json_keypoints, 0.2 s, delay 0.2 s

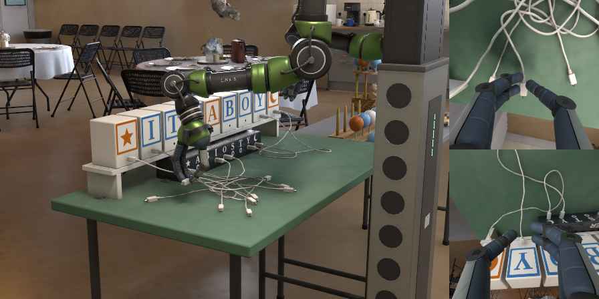R 381 -298 992, 26 1 -97, 0 100 0, 22, tips 0 -20 146, 12 19 146, -12 19 147. L 339 379 873, 14 3 -99, -99 2 -14, 5, tips 0 11 145, 12 -10 147, -12 -13 147. Base. Camera -579 1659 1328, 52 -82 -24, -85 -53 -1
{"right": {"points": [350.4, -298.8, 1108.2, 381.2, -319.1, 992.2, 381.1, -277.3, 992.4], "thumb": [0.0, -20.1, 145.5], "index": [11.5, 18.6, 146.3], "middle": [-11.5, 19.0, 146.6]}, "left": {"points": [322.4, 374.4, 992.3, 326.3, 378.8, 871.7, 351.3, 378.2, 875.2], "thumb": [0.0, 11.1, 145.0], "index": [11.5, -10.0, 147.1], "middle": [-11.5, -12.6, 146.9]}, "base": [0.0, 0.0, 0.000]}

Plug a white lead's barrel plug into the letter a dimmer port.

{"right": {"points": [350.1, -299.3, 1108.1, 380.9, -319.3, 992.0, 380.9, -277.8, 992.3], "thumb": [0.0, -20.4, 145.8], "index": [11.5, 19.0, 146.3]}, "left": {"points": [342.2, 298.8, 1020.0, 350.3, 300.3, 899.9, 366.9, 289.3, 902.5], "thumb": [0.0, -4.0, 138.3], "index": [11.5, 4.1, 141.3], "middle": [-11.5, 0.9, 141.9]}}
